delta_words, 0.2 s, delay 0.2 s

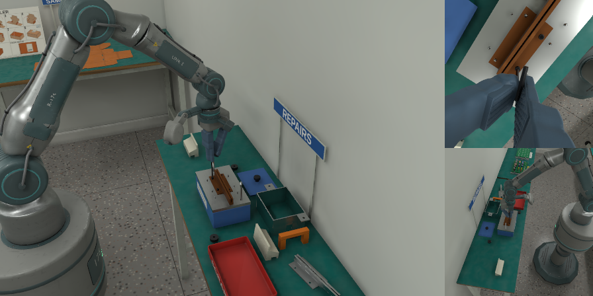R -59 725 1115, -1 100 -1, -80 -1 -60, 3. Base. Camera 898, -2 53 85, 100 3 0

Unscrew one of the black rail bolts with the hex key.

R left 2 away 1 cw 53 close 3
